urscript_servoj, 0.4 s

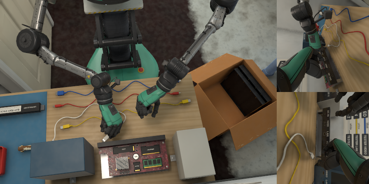R joints 67 28 -69 90 16 -63 8, 657 -81 55, 49 -45 -75, 71 70 5, 15, tips 15 26 124, 15 67 125, 6 44 74, -10 41 66, -21 39 60. L joints 98 46 -97 93 99 -31 -61, 622 84 116, 59 -4 -81, 0 100 -5, 17, tips 15 -25 124, 15 -69 125, 7 -43 74, -10 -40 66, -21 -39 59. Torso joints 227. Base. Camera 883 12 1004, -37 5 -93, 13 99 0
servoj([1.1708, 0.4819, -1.2012, 1.5703, 0.2745, -1.0933, 0.1398]) # right
rq_move(216) # right
set_thumb([0.015, 0.026, 0.124]) # right
set_index([0.015, 0.067, 0.125]) # right
set_middle([0.006, 0.044, 0.074]) # right
set_ring([-0.010, 0.041, 0.066]) # right
set_little([-0.021, 0.039, 0.060]) # right
servoj([1.7087, 0.8114, -1.6913, 1.6266, 1.7294, -0.5455, -1.0626]) # left
rq_move(211) # left
set_thumb([0.015, -0.025, 0.124]) # left
set_index([0.015, -0.069, 0.125]) # left
set_middle([0.007, -0.043, 0.074]) # left
set_ring([-0.010, -0.040, 0.066]) # left
set_little([-0.021, -0.039, 0.059]) # left
set_torso([0.227])
set_base([0.000, 0.000, 0.0000])

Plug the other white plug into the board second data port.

servoj([1.1670, 0.4770, -1.2049, 1.5638, 0.2599, -1.0957, 0.1472]) # right
rq_move(218) # right
set_index([0.015, 0.068, 0.125]) # right
set_ring([-0.010, 0.040, 0.066]) # right
set_little([-0.021, 0.039, 0.059]) # right
servoj([1.7077, 0.8115, -1.6907, 1.6259, 1.7308, -0.5454, -1.0643]) # left
rq_move(212) # left
set_middle([0.007, -0.044, 0.074]) # left
set_ring([-0.010, -0.041, 0.065]) # left
set_little([-0.021, -0.039, 0.060]) # left
